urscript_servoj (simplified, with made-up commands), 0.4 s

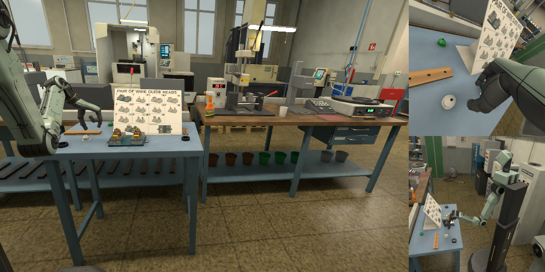R joints -73 14 112 -34 -104 50, 324 452 950, 0 0 -100, 99 15 0, 30, tips 20 21 149, 20 87 150, 8 52 89, -13 48 80. Torso joints 686. Base. Camera 221 -726 1320, 56 75 -37, 81 -58 5
servoj([-1.2801, 0.2368, 1.9473, -0.6021, -1.8233, 0.8673])
rq_move(189)
set_thumb([0.020, 0.021, 0.149])
set_index([0.020, 0.087, 0.150])
set_middle([0.008, 0.052, 0.089])
set_ring([-0.013, 0.048, 0.080])
set_torso([0.686])
set_base([0.000, 0.000, 0.0000])

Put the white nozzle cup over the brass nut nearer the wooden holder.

servoj([-1.3720, 0.2409, 1.8556, -0.6176, -1.7945, 0.9864])
rq_move(199)
set_thumb([0.020, 0.025, 0.149])
set_index([0.020, 0.088, 0.150])
set_middle([0.008, 0.052, 0.090])
set_ring([-0.014, 0.048, 0.080])
set_base([0.000, 0.000, 0.0004])
